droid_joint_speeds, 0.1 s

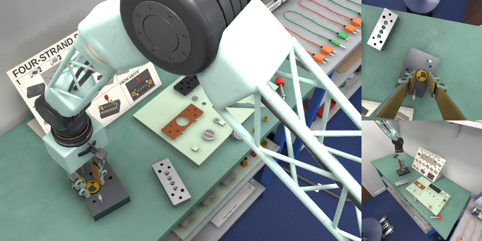R joints -11 50 96 0 34 8, 842 152 59, 0 0 -100, -4 100 0, 38. Torso joints 148. Camera 294 377 1041, 42 -44 -79, -72 -69 0

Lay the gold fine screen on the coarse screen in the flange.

[0.00, 0.00, 0.00, 0.00, 0.00, 0.09, 0.72, 0.000]
